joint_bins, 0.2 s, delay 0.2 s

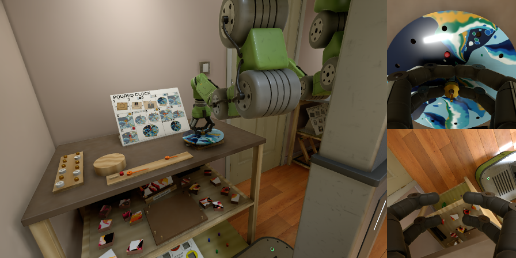R joints 37 -36 93 53 124 143 -63, 369 -416 925, 0 0 -100, -86 51 0, 30, tips 18 -23 131, 18 23 131, -18 23 131, -18 -23 131. L joints -16 -25 85 43 43 -124 139, 481 82 881, 6 -1 -100, -19 -98 0, 0, tips 18 10 125, 18 -3 123, -18 -17 130, -18 18 130. Torso joints 714. Base. Camera -230 537 1211, 81 -47 -34, -51 -86 -5

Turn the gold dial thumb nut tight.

128 128 128 128 128 128 128 60 128 128 128 128 128 128 128 128 128 128 128 128 128 130 124 132 133 125 89 31 128 128 128 128 128 128 128 128 128 128 128 128 128 128 128 128
